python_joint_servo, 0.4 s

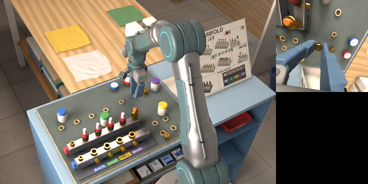R joints 9 29 104 0 47 87, 561 -88 116, 0 0 -100, 99 -10 0, 21. Torso joints 214. Base. Camera -330 502 1172, 59 -40 -70, -52 -85 5
arm.servo_j([0.163, 0.514, 1.811, 0.001, 0.813, 1.510])
arm.gripper.move(0.021)
torso.move(0.214)
base.move(0.000, 0.000, 0.000)

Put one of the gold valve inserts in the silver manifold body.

arm.servo_j([-0.002, 0.350, 1.958, 0.002, 0.837, 1.674])
arm.gripper.move(0.014)
